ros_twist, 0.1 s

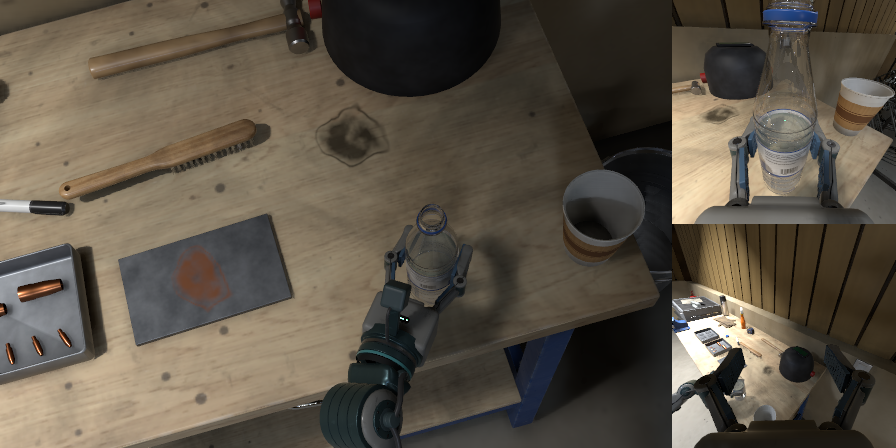R 400 -346 539, 95 31 -7, 32 -94 11, 96. L 571 -90 97, 49 -86 -16, -87 -50 0, 55. Camera 258 172 1066, 38 -18 -91, -60 -80 -10

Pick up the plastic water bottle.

right_twist: {linear: {x: 0.000, y: 0.000, z: 0.000}, angular: {x: 0.00, y: 0.00, z: 0.00}}
right_gripper: {position: 0.096}
left_twist: {linear: {x: 0.042, y: -0.077, z: 0.068}, angular: {x: 0.24, y: -0.44, z: 0.04}}
left_gripper: {position: 0.052}
